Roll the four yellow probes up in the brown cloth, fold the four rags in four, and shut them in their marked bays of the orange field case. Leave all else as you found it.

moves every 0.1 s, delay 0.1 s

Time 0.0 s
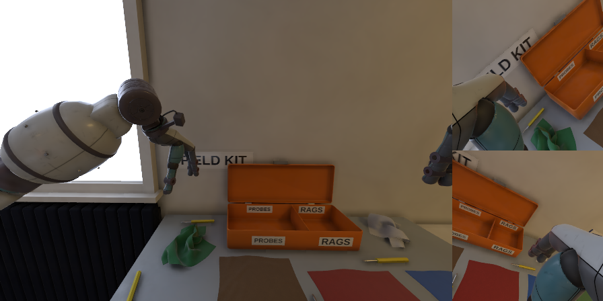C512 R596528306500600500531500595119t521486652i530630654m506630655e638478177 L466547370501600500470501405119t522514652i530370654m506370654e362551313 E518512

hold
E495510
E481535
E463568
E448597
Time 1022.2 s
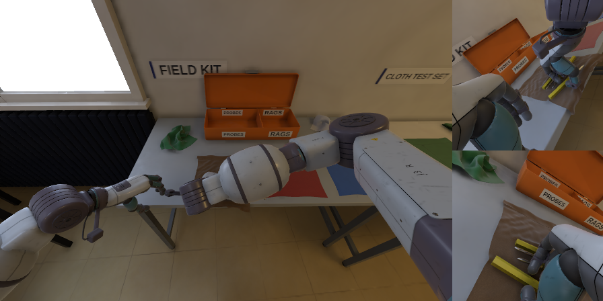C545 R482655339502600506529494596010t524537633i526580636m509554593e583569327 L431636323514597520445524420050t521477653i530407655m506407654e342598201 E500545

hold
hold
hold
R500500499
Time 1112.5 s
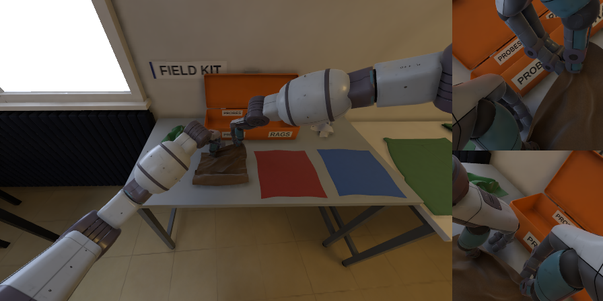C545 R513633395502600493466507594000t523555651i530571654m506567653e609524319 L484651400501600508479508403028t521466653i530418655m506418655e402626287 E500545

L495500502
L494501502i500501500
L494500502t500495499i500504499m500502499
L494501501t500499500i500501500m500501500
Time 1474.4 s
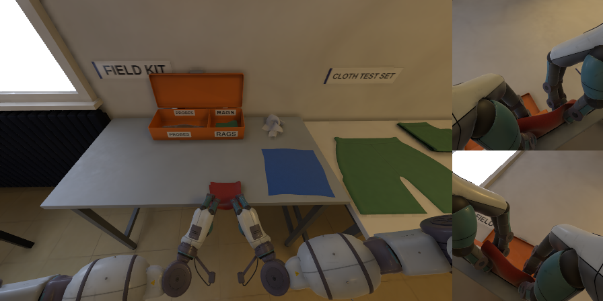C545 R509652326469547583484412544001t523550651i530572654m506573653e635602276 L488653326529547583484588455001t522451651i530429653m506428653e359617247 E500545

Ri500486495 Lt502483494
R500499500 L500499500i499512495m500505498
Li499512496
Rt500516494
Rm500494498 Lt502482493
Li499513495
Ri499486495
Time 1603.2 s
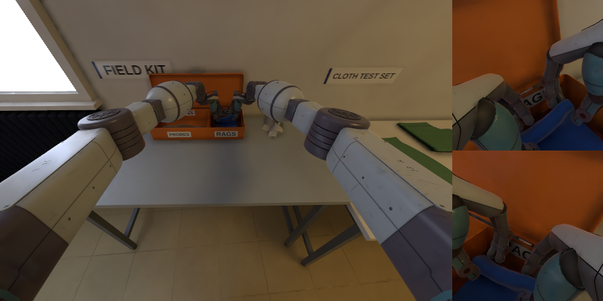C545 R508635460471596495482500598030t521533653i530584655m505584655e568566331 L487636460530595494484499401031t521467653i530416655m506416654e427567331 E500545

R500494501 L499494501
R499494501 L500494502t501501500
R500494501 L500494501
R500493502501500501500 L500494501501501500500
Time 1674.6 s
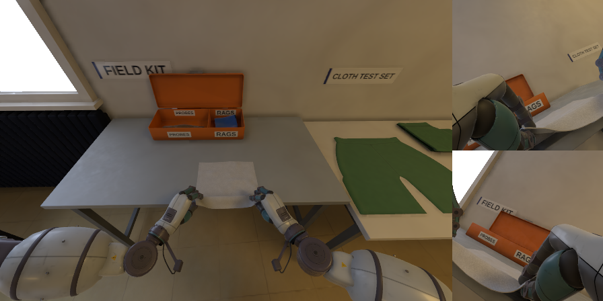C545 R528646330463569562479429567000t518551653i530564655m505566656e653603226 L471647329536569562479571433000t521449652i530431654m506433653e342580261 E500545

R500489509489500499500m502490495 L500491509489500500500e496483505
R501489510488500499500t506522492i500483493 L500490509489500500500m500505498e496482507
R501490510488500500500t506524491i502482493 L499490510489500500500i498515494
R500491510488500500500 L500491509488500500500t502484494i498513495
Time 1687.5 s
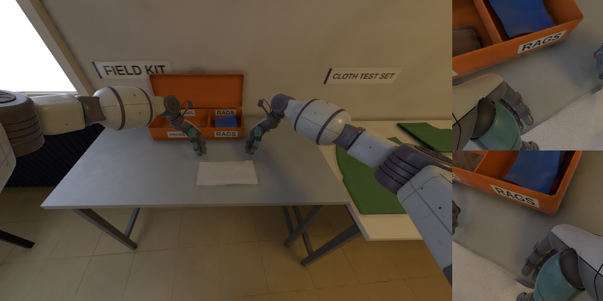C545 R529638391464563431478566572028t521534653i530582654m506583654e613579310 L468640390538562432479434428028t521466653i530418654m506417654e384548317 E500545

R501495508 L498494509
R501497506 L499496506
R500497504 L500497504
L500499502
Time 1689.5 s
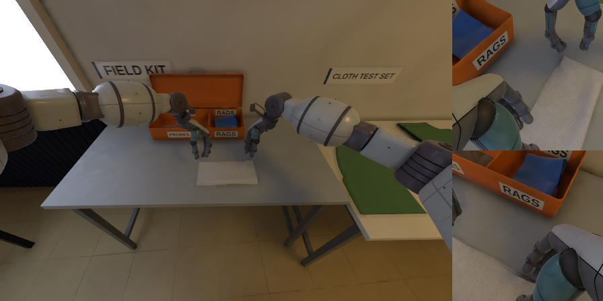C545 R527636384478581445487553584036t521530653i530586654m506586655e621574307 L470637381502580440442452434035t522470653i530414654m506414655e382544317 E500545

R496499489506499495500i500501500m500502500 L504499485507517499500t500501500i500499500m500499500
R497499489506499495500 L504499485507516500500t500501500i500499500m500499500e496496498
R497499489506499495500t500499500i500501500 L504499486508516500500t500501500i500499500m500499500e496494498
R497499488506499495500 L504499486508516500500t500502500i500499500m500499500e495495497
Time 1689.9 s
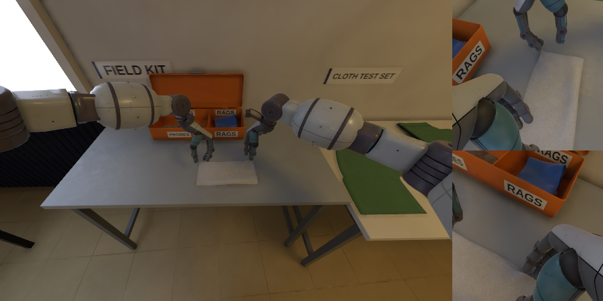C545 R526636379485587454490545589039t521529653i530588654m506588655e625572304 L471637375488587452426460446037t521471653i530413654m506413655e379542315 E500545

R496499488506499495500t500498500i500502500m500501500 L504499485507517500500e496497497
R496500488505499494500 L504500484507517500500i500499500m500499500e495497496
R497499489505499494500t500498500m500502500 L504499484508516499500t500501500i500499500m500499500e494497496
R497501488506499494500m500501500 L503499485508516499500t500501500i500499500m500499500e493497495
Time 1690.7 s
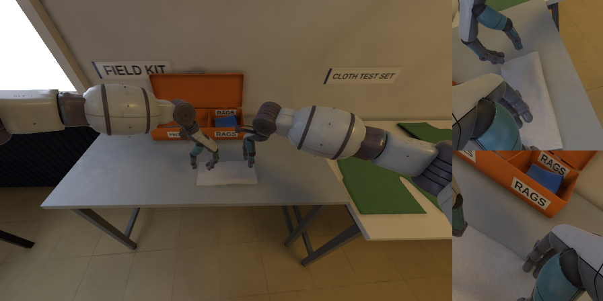C545 R524637371499595468494532595044t521526653i530590654m505590655e627571303 L473637364473594480408468475042t521473653i530411655m506411655e375541312 E500545

R498514496502500498500 L503502485507516499500
R500516498 L502509486507514500500i500499500m500499500
R499515500 L502517489506512500500
R501514500e500503500 L501523493503508500500
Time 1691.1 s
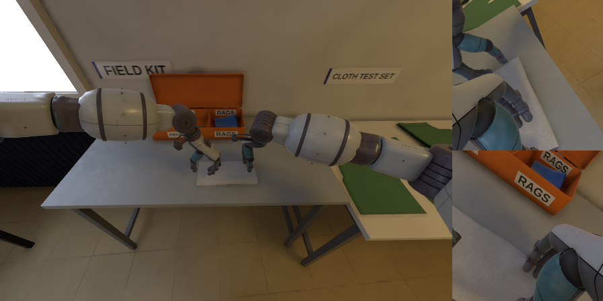C545 R524643370502596471495529595044t521526653i530590654m505590655e626574303 L474639359471596496405470492044t521474653i530410655m506410655e373540310 E500545

R500512500 L501523497
R500508500 L500518500e504507503
R500505501 L500512501
L500506500
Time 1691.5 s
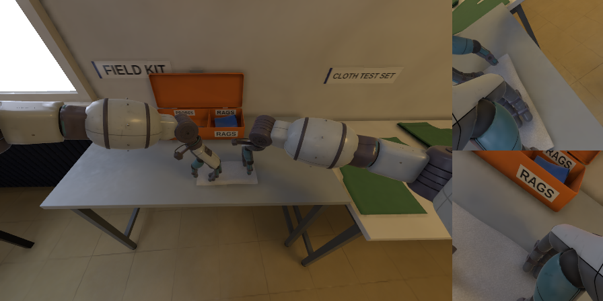C545 R524647370502596471495529595044t521526653i530590654m505590655e626574303 L474647358470596499405470497044t521475653i530410655m506409655e374544311 E500545

L500503499
hold
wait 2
R500501499 L500501500
R500502499
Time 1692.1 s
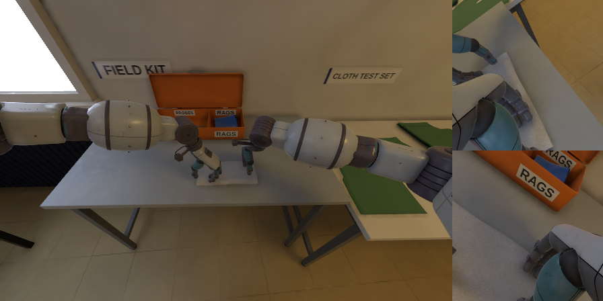C545 R524647370502596471495529595044t521526653i530590654m505590655e626575303 L474648358471596499405471497044t521475653i530410655m506409655e374545311 E500545

R500503500 L500502500
R500503500 L500502500
R500503500 L500502500i499499500
R500503500
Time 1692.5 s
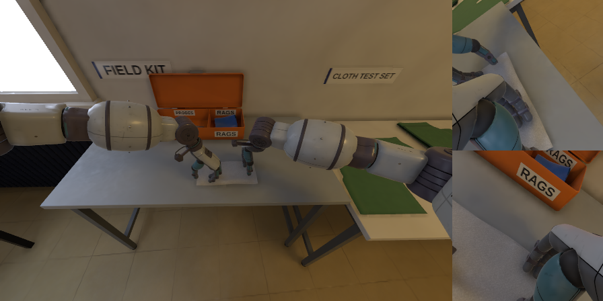C545 R524648370502596471495529595044t521526653i530590654m505590655e626575303 L474649358471596499404471497044t521475653i530410654m506409655e374545311 E500545

hold
Ri499501500 L500502501
R500503500m501501500
Ri499501501 Li500498501
L499502500m500499500
Ri500502501m500502500 Li500497501
hold
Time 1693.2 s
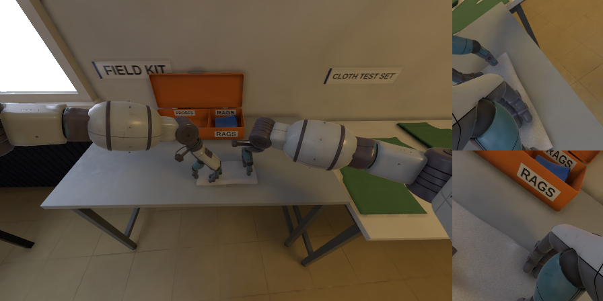C545 R524648370501596471495529596043t521526653i529589655m506590654e626576303 L474649358471596499404471497044t521475653i529411655m506409655e374546311 E500545

Li501496500
Ri501503500
hold
Ri501504500
R500503501499498500500m499501501 L500502499500498501500i500496501
R500502502499496500500 L501502498500496501500
R500502504499494500500i500504501 L502503496500494501500
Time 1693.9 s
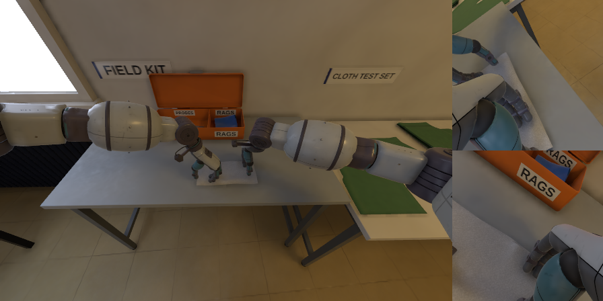C545 R524648370502596471494529596044t521526653i530590654m506591654e626576303 L474649358471596499404471496044t521475653i530410654m506409654e374546311 E500545

R499503506499493500500 L503503493500492500500
R499503508499490500500 L503503491500490500500i501495501
R499503508499489500500 L503503490500489501500
R498502508500488500500 L505502489500488501500
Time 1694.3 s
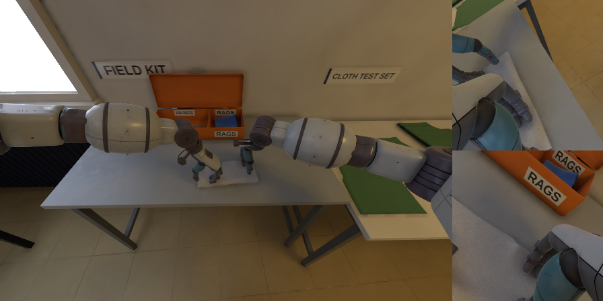C545 R524648372505596471484529594043t521526653i530590654m505590654e625575304 L476649356471596496405471485044t521475653i530410654m506409654e373545310 E500545

R497502509500488500500 L506503489500488501500i500495501
R496503509500487500500 L506503489500488501500i500495501
R496503508499488500500i500504501m501501501 L506503489500488501500
R496503508499488500500 L506503488500488500500
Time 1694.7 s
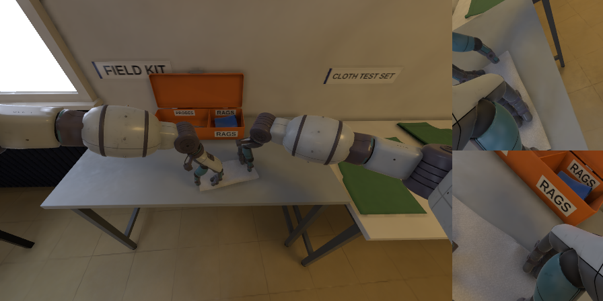C545 R523648375509596472468529590044t521526653i530590655m505590655e624574305 L478649351472596491409471470045t521475653i530410655m506409655e372545310 E500545

R495503507500488500500i500505501 L506503488500488500500
R494503507500487500500m500502500 L507503489499488501500
R494503506500487500500 L508503489499488501500
R494503507499488500500 L508503490500487501500i500495500
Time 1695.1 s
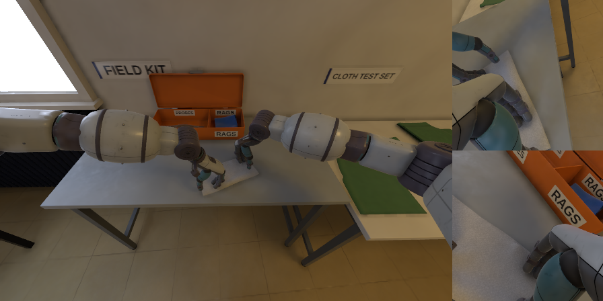C545 R521648378514596475453529583044t521526653i530590655m506590655e622574307 L481649346474596486416471455045t521475653i530409655m506409655e372546310 E500545

R493503506499488499500 L508503490500487501500
R492503505499488499500 L509502490500488501500
R492503504500488500500 L509502490500488500500i501496500
R492503504500488500500i500505500 L509503490500488500500i501497500
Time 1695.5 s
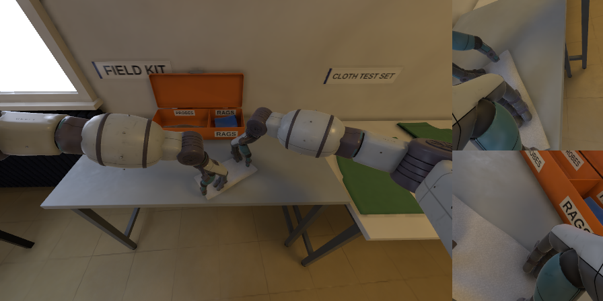C545 R519648381519595477440530574044t521526653i530590655m506591655e618574309 L484649342477596482425471440046t521475653i529408655m506409655e373548310 E500545

R492503504500487500500 L509503491500488501500i501498500
R491503503499487500500m499501500 L510502491500488501500
R491502502499488500500 L511502492500488501500i500498501
R491502502500488499500 L511503492500488501500i500499501
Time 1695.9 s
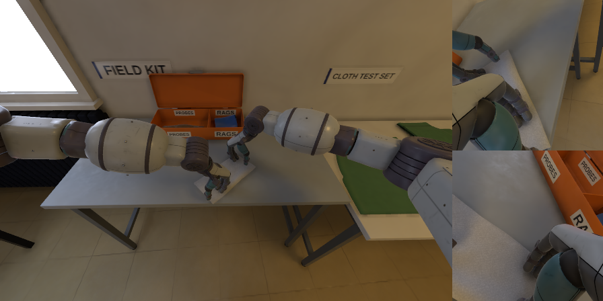C545 R515648382522596481427529562045t521526653i529591654m506591655e615574311 L488649338480596479436471429046t521475653i530408654m506409655e374551311 E500545

R490503501500488499500 L510503492500488500500
R490503501500488500500i501503501 L510503492500488500500
R490503500499487500500m501500500 L510502493499488501500
R490503500500487500500i501503501 L511502494499488501500
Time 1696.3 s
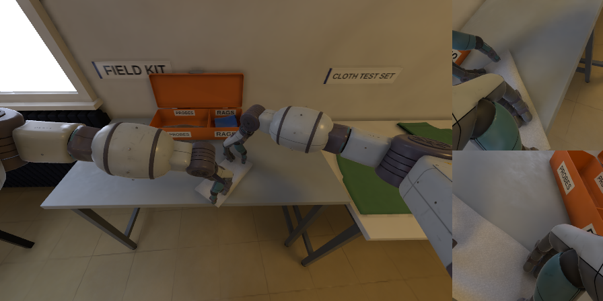C545 R512648383525596485418529549045t521526653i530591654m505591654e612575313 L493649335485596476449472419045t521475653i530409655m506409655e377555312 E500545

R490503500500488499500 L511503494500488501500
R490502499500488499500i500503500 L511503494500488500500
R489502498499487499500 L511502494500487500500
R489503498499487500500 L511502495500487501500
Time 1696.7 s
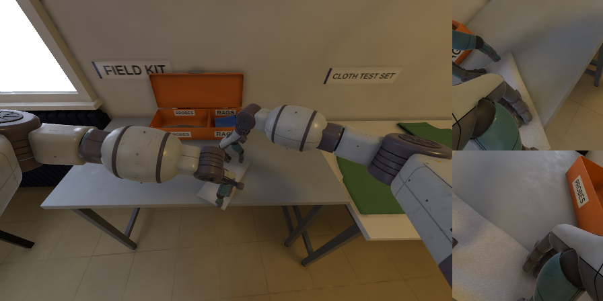C545 R508648383527596489411529534044t521526653i530590655m506591654e608575315 L497649332489596473464471411045t521475653i530410655m506409655e381559315 E500545

R489502498500488500500m499500500 L511503495500488501500
R489502497500488500500 L511503496499488501500
R488502495500488500500 L511502496499488501500
R488502495500488499500 L511502497500488501500
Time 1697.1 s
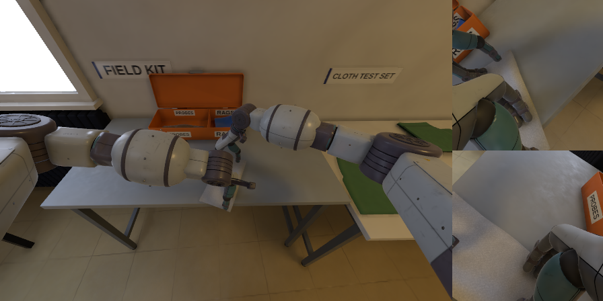C545 R503648382528596494406529518044t521526653i530591654m505591654e604576317 L502649331494596472480471406045t521475653i530410655m506409655e386562317 E500545

R489502495500488499500m501500500 L511503497500488500500
R490502495499489500500i500504501 L510503498500489500500
R492502496499491500500 L508502498500491500500
R495503498500493499500 L505502499499494501500
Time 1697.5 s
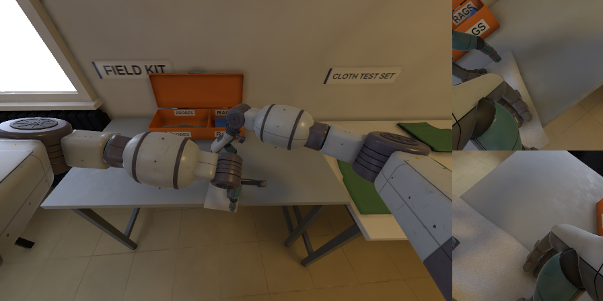C545 R499648380529596499404529503044t521526653i530591654m506591654e600576319 L506649329499596471496471404045t521475653i530409655m506409655e392566319 E500545

R496503498500495499500 L504503499499496501500
hold
hold
hold
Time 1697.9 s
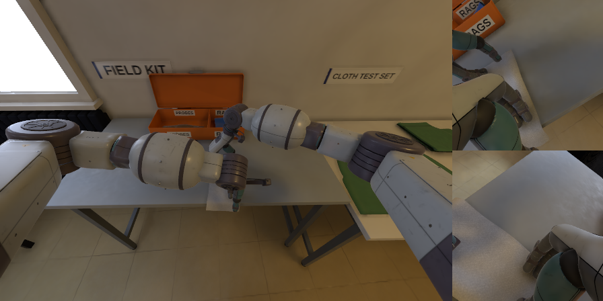C545 R498648379529596501404529496044t521526653i530590655m506591654e598577320 L508649329500596471503471404045t521475653i530409655m506409655e394567320 E500545

hold
hold
hold
R500498500500501500500t501498500i501505501m499501500 L499499500500501500500
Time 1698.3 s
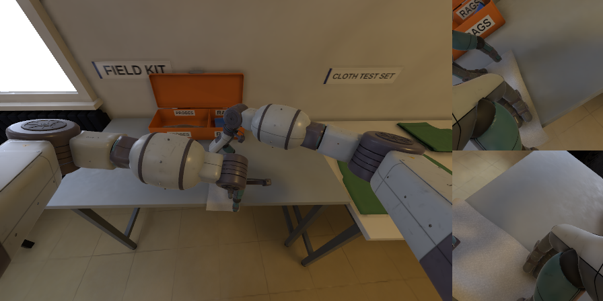C545 R498648379529596501404529496044t521526653i530590655m506591654e598577320 L508649329500596471503471404045t521475653i530409655m506409655e394567320 E500545

R502492499500504501500i501507501m499502500 L498495499501503500500
R504483498501507502500t500497500i501507500m500503500 L496488500502506499500
R508476496501509504500i500501499 L494484499504507499500i500501500m500501500
R513477489501512506500t500497500m500502500 L491486498507508498500i500503500e484487494
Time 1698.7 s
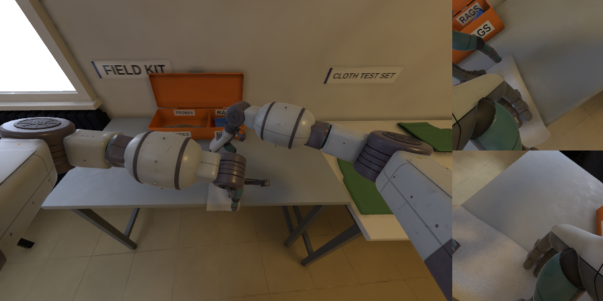C545 R498643378527596499404527503051t521524653i531597655m506593654e601576318 L507646329499596474497474404046t521475653i530407655m506409655e393566319 E500545

R518481483502515508500m500502500 L488492497510508498500t500499500
R522485480502516509500t500498500m500502500e545498472 L487497498512507498500
R523486479502516509500t500498500i499501500m500502500e545498469 L487500497512507497500i500501500
R523487478502516509500t500497500m500502500e544499467 L487500498513507497500m500501500
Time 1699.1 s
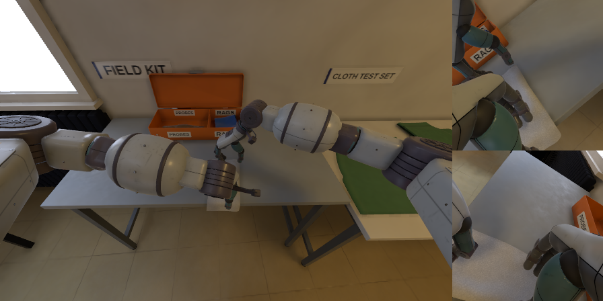C545 R505636372516599498404516523054t521521653i530596654m506595654e616575311 L502643329500599488486488402044t521474653i530410655m506410654e386563316 E500545

R522489477502516509500e542501465 L486501498513507497500i500501500m500501500
R521490477503516510500t500498500i500502500m500502500e540501464 L486500497513506497500t500499500
R519491477504515510500 L487500498512506497500i500501500
R515496473505514510500t500498500i500502500m500502500 L487501497512507497500
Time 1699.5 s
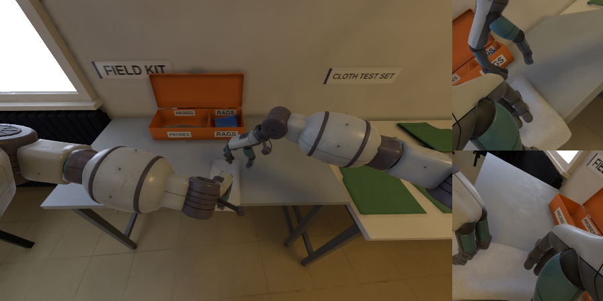C545 R514631363503600500411502545059t521519653i530597654m506598654e633574297 L497642328504600506477507403042t521474653i530411655m506411654e377564310 E500545

R509500470507512511500 L487500498513507497500
R505504468509511511500t500498500i500502500m500502500 L488502495513506497500e479507479
R504505467510511511500 L489503495513504496500e481510479
R503504467510512511500t500498500i500502500m500502500 L491503493513504495500e484514478
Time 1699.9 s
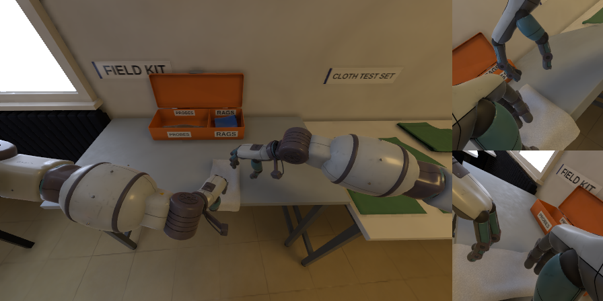C545 R517631351489599512421484560062t521517653i530599654m506600654e646577280 L492643328509597524468525409041t521473653i530411655m506411654e368567302 E500545

R503507467509511511500m500501500 L492505491513503495500t500501500i500499500e484518478
R503506468509511510500t500498500i500502500m500502500e514518457 L494504490514503494500e487519479
R503506468510511510500m500501500e512515459 L494505490514502494500m500499500
R502507467511511510500t501497500i500502500m500502500e509516460 L494505490514502494500
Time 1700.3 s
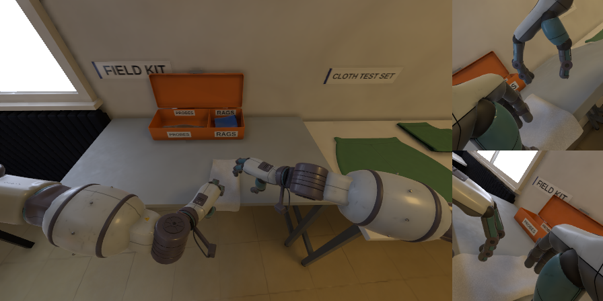C545 R518632339477593528436464568066t521515653i530601654m506602654e653584262 L489643325517590541467544417043t521474653i530411655m506411654e361572293 E500545

R500509468511511510500t501499500m500501500e506519461 L494505491513502494500t500501500i500499500m500499500
R497512471511509510500t500497500i500503500m500503500e499523465 L495506492513502494500m500499500
R494515475512508508500t500500501i501500500m501500500e495530465 L495507493512502495500t500499500i500500499m500501500
R492518476512507507500t500497500i500503500m500503500e490535466 L496509493512501495500t500503500i500497500m500497500
